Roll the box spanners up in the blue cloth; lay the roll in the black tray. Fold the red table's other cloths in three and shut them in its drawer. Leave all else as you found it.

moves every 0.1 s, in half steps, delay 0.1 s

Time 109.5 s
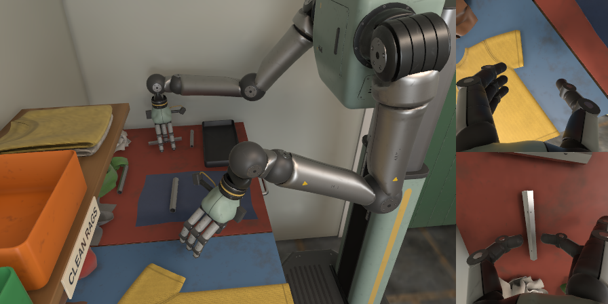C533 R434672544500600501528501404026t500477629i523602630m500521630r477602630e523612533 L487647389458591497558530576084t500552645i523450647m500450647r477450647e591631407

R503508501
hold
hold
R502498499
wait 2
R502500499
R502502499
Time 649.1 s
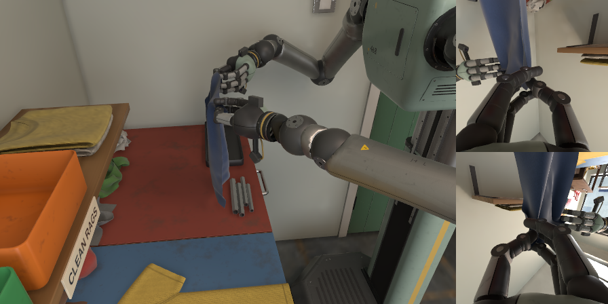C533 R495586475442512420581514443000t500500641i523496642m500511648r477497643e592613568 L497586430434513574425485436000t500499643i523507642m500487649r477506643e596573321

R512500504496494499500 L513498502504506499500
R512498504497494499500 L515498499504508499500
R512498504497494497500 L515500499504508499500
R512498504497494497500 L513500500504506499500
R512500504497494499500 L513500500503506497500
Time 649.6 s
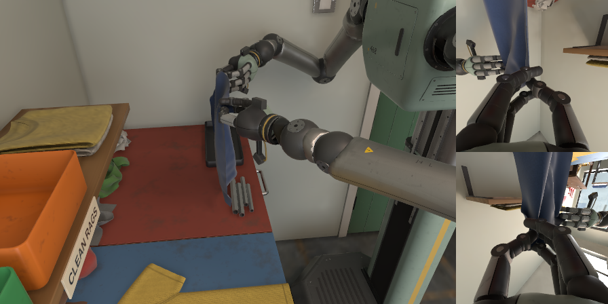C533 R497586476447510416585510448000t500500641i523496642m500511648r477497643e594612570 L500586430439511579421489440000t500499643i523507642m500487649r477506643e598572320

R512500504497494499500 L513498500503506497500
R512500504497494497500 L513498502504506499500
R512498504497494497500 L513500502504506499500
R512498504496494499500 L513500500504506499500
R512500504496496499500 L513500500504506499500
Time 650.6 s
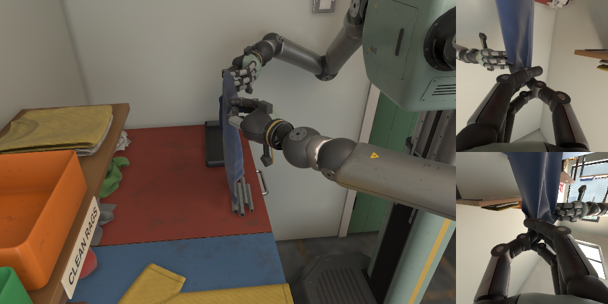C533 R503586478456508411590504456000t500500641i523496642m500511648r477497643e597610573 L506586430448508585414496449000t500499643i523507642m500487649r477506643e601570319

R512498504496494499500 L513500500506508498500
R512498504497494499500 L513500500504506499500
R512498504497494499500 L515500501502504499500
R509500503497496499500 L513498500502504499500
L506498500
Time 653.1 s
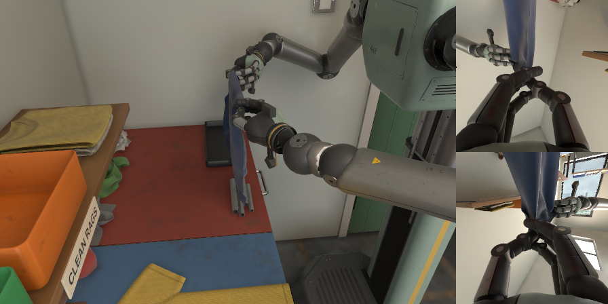C533 R506586480462505408592500462000t500500641i523496642m500511648r477499644e598609574 L510586431454505589411500454000t500499643i523507642m500487650r477506643e602570319

hold
hold
hold
hold
hold
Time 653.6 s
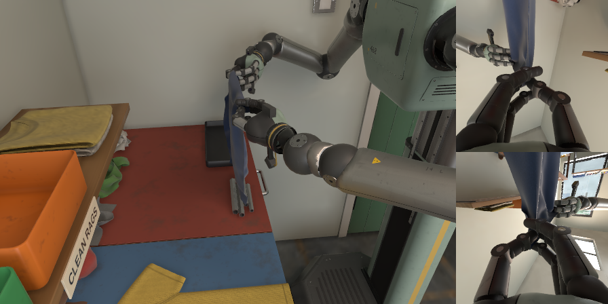C533 R506586480462505408592500462000t500500641i523496642m500511648r477499644e598609574 L510586431454505589411500454000t500499643i523507642m500487650r477506643e602570319

hold
hold
hold
hold
hold
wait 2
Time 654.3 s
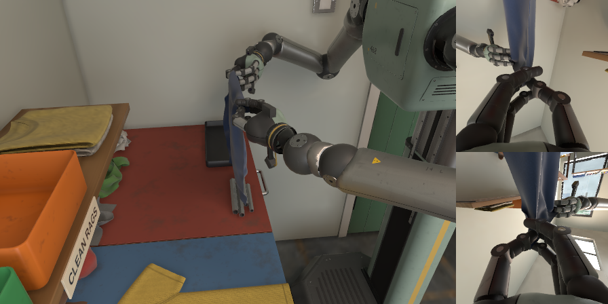C533 R506586480462505408592500462000t500500641i523496642m500511648r477499644e598609574 L510586431454505589411500454000t500499643i523507642m500487650r477506643e602570319

hold
hold
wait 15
R494504500 L494502500499500498500
R483508499502502499500 L485508499497498499500
R475512500504502499500 L477512499497498499500
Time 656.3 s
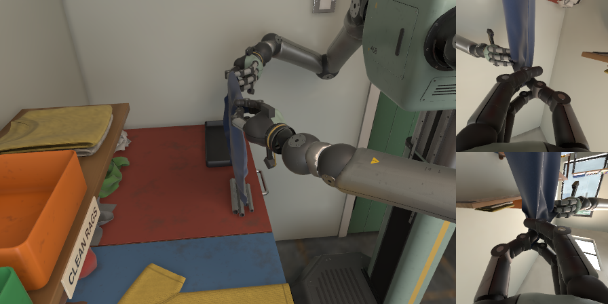C533 R505587480461505408592500461000t500500641i523496642m500511648r477499644e598610574 L509587431454506589411500454000t500499643i523507642m500487650r477506643e601570319

R472514499504504499500 L472514499497498497500
R470516497503504497500 L470516497495496497500
R467518496503504497500 L468518498495496497500
R465520497506504498500 L466518499495496497500
R467520496506504498500 L466520499495496497500
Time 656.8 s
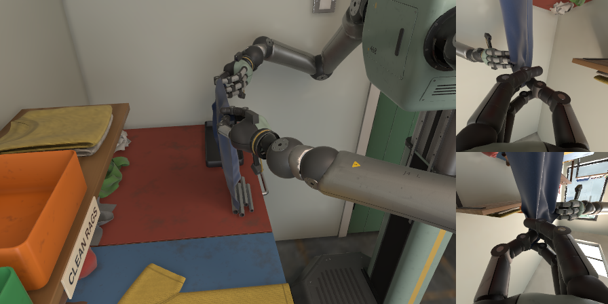C533 R496592479459510409591500459000t500500641i523496642m500511648r477498644e592610573 L500592430452510587413500451000t500499643i523507642m500487650r477506643e596574321

R468522498505506496500 L468524498495494497500
R468524498503506497500 L468524500495494497500
R468524498504506499500 L468522500495494497500
R469524495506506498500 L468522498495494497500
R468524498506506498500 L468524498495496497500
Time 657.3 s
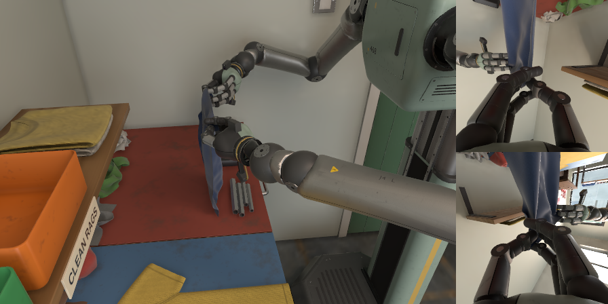C533 R486599478455515412589500454000t500500641i523496642m500511648r477497644e586610570 L490599430448515584415500447000t500499643i523507642m500487650r477506643e591578325

R468524498506506498500 L468526498495496497500
R470524497503506497500 L470526499497496497500
R470526497503506497500 L470526499497496497500
R470526497506504498500e479506480 L470526499495496497500
R469526495506504498500 L470526499495496497500
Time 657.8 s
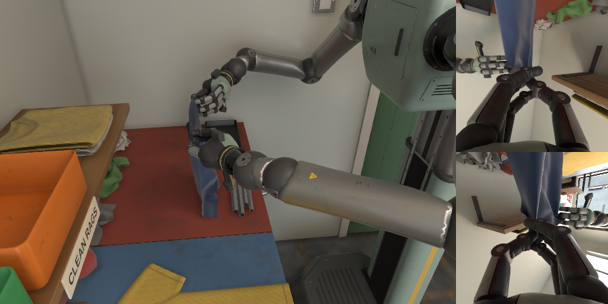C533 R477606477451519415587500450000t500501641i523496642m500511648r477497643e580610566 L481606429445520581417500444000t500499643i523507642m500487650r477506643e585581329

R469528495505506496500 L470526499494496496500
R470526497505506496500 L470526499494496496500
R470526497505506496500 L470528499495496497500
R470526497506506498500 L470526499495496497500
R472528497506506498500 L468526498495496497500
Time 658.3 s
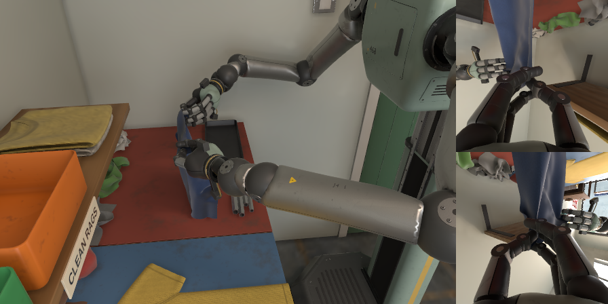C533 R468614476448525418584499446000t500501641i523496642m500511648r477497643e575611562 L472615429443525578419500441000t500499643i523507642m500487650r477506643e579584334

R470526497505506496500 L470526499495496497500
R472528497505506496500 L473528501494496496500
R470526497505504496500 L470526499494496496500e471498520
R472528497505504496500 L470526499495494497500
R470528497505506496500 L470528499495494497500
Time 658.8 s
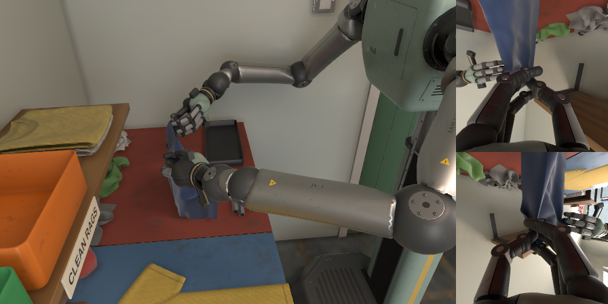C533 R459622475445530422582499443000t500501641i523496642m500512648r477497643e569611557 L463623428442531575421500439000t500499643i523507642m500487650r477506643e572585339

R473530496505506496500 L473528501496494495500
R472528499506504498500 L472526499496494495500
R472528499506504498500 L472528499495494497500
R472528497503504497500 L472528499495494497500
R472528497503506497500 L472528499495494497500
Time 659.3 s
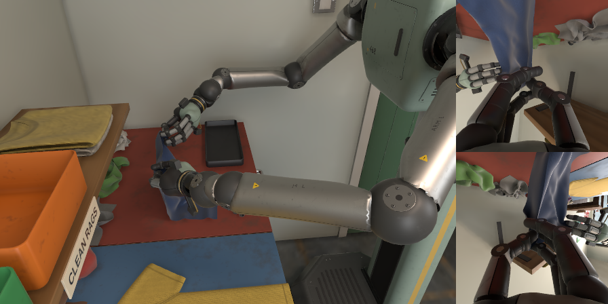C533 R451631474443536426579500439000t500501641i523496642m500512648r477497643e564610553 L454631428439536571424500434000t500498643i523507642m500487650r477506643e567587345

R472528497505506496500 L472528499495494497500
R472528497505504496500 L472528499496494495500
R470526499505504496500 L472528499496494495500
R472528497505504496500 L470528499495494497500
R472528497505506496500 L470528499495494497500
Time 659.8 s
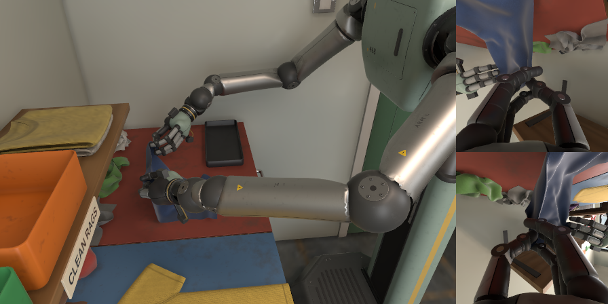C533 R441640473442541430577499436000t500501641i523496642m500512648r477497643e556607546 L445641427436541565428500430000t500498643i523507642m500487650r477506643e559589354

R472528497505506496500 L473526501494492496500
R472528497503506497500 L473528501496492495500
R472526497503506497500 L472526499497492497500
R470526497505508496500 L470526497497492497500
R470526497505508496500 L470526499497492497500
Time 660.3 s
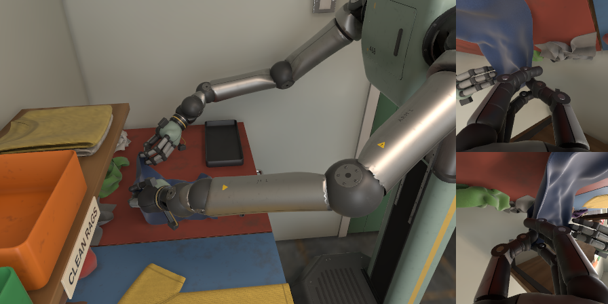C533 R433648472440545434574499432000t500501641i523496642m500512648r477497643e550604540 L437648427434545560433500426000t500498643i523507642m500487650r477506643e555589362

R472528497505506496500 L473528501496492495500
R472528497503506497500 L472528499494492496500
R471526495503506497500 L470524499495492497500
R473524496505508496500 L475524500497494497500
R479522494503506497500 L479522499497494497500
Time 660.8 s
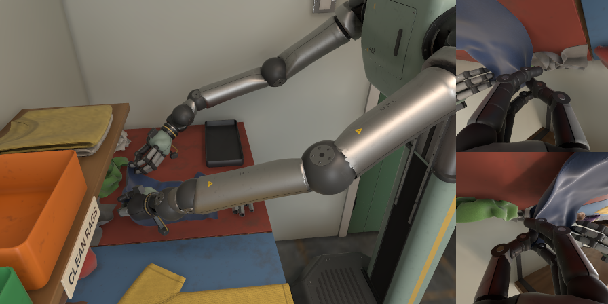C533 R424656471438549439570499428000t500501641i523496642m500512648r477497643e542598530 L428656427432549554438500422000t500498643i523507642m500487650r477506643e548588376

R487524487501504496500 L484524501497494497500
R488512496501504497500 L487512500
R494498506504502501500e473450456 L495494497498496501500e488484567
Re486462469 Le497488541
L509488503
